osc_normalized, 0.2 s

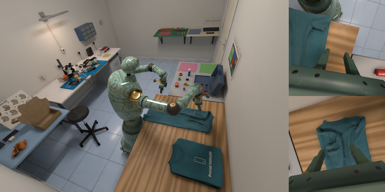R 594 -403 970, 22 -19 -96, -66 -75 0, 70. L 395 -24 949, -11 10 -99, 65 76 1, 40. Base. Camera -20 -1035 1884, 16 73 -67, 93 -33 -14

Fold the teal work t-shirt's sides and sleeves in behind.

[0.000, 0.000, 0.000, 0.000, 0.000, 0.000, -0.28, 0.002, 0.003, 0.001, -0.009, 0.008, -0.001, 0.27, 0.000, 0.000, 0.000]
